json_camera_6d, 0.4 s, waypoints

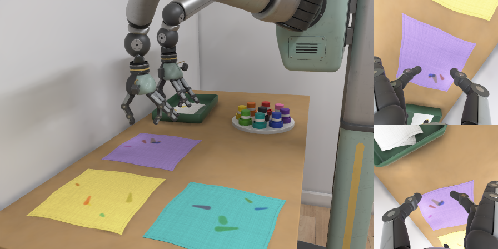R -56 -85 1239, 4 94 33, 80 16 -58, 59, tips 0 -39 145, 23 101 131, 0 38 147, -23 97 134. L -136 -16 1052, 4 94 33, -99 -1 13, 59, tips 0 39 145, 23 -103 129, 0 -38 147, -23 -101 131. Base. Camera 443, -4 -94 -33
{"right": {"position": [-0.056, -0.085, 1.239], "rotation": [0.598, -0.286, 0.748, 0.800, 0.162, -0.578], "gripper": 0.059, "thumb": [0.000, -0.039, 0.145], "index": [0.023, 0.101, 0.131], "middle": [0.000, 0.038, 0.147], "ring": [-0.023, 0.097, 0.134]}, "left": {"position": [-0.136, -0.016, 1.052], "rotation": [-0.129, 0.329, -0.935, -0.991, -0.005, 0.135], "gripper": 0.059, "thumb": [0.000, 0.039, 0.145], "index": [0.023, -0.103, 0.129], "middle": [0.000, -0.038, 0.147], "ring": [-0.023, -0.101, 0.131]}, "base": [0.000, 0.000, 0.000]}

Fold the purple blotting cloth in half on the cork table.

{"right": {"position": [-0.071, -0.051, 1.190], "rotation": [0.404, -0.313, 0.860, 0.914, 0.099, -0.393], "gripper": 0.060, "thumb": [0.000, -0.039, 0.145], "index": [0.023, 0.103, 0.129], "middle": [0.000, 0.038, 0.147], "ring": [-0.023, 0.101, 0.130]}, "left": {"position": [-0.154, 0.017, 1.007], "rotation": [-0.379, 0.314, -0.871, -0.925, -0.087, 0.371], "gripper": 0.060, "thumb": [0.000, 0.039, 0.145], "index": [0.023, -0.102, 0.129], "middle": [0.000, -0.038, 0.147], "ring": [-0.023, -0.103, 0.129]}, "base": [0.000, 0.000, 0.000]}
